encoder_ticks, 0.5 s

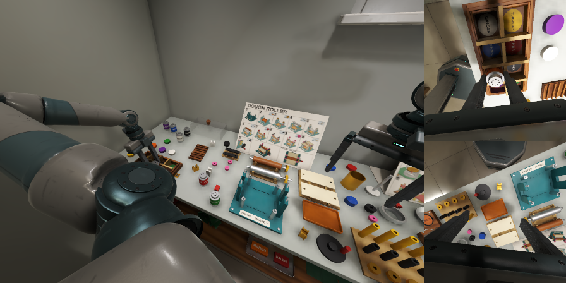R joints 102 11 -84 91 -78 98 -99, 575 32 266, 0 0 -100, 0 100 0, 128. L joints 67 130 -97 115 110 -58 -85, 148 648 65, 13 -22 -97, 86 50 0, 42. Torso joints 669. Base. Head 55 38. Camera 103 73 607, 45 64 -62, 82 -58 0
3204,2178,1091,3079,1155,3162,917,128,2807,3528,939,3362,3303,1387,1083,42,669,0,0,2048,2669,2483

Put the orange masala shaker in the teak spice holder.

3204,2178,1091,3080,1155,3162,917,128,2806,3528,942,3362,3304,1385,1083,58,669,0,0,2048,2669,2483
